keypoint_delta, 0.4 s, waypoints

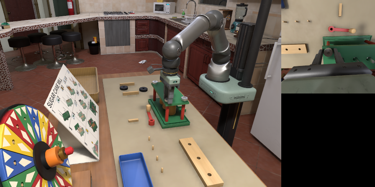R 127 437 825, 0 100 0, -27 0 96, 37. Base. Camera 592, 0 45 90, 100 -1 0

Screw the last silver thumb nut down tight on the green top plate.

R500500500537500532463500467 B500500500
